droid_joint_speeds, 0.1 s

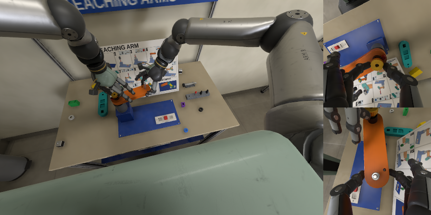R joints 97 36 -102 100 -51 24 149, 519 -17 1019, -12 56 -82, 98 21 1, 50, tips 0 -35 145, 23 78 145, 0 33 146, -23 78 145. L joints 125 27 -122 113 -64 23 57, 488 130 1060, 0 -1 -100, 42 91 -1, 25, tips 0 22 144, 23 -89 140, 0 -21 146, -23 -85 141. Torso joints 777. Base. Camera 122 -15 1487, 49 -11 -86, -22 -98 0

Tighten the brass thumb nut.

[-0.01, 0.00, 0.00, 0.00, 0.01, 0.00, -0.01, 0.72, 0.000, 0.000, 0.000, 0.000, 0.000, 0.000, 0.000, 0.000, 0.000, 0.000, 0.000, 0.000, 0.14, -0.08, -0.23, 0.00, 0.24, 0.10, -1.93, 0.92, 0.000, 0.000, 0.000, 0.000, 0.000, 0.000, 0.000, 0.000, 0.000, 0.000, 0.013, 0.006, 0.005, 0.000, 0.000, 0.00]
